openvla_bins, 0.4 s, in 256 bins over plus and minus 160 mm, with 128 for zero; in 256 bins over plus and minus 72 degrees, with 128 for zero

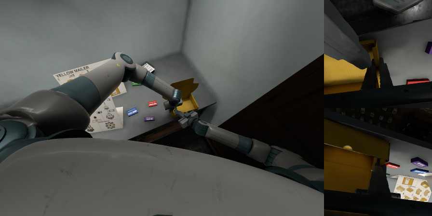R 107 25 856, -47 -34 81, -82 51 -26, 0. L 73 20 934, -3 35 93, -95 29 -14, 8. Base. Camera 875, 0 -45 -89

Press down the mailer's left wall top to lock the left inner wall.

125 133 138 128 128 128 0 128 128 128 128 128 128 0 128 128 128
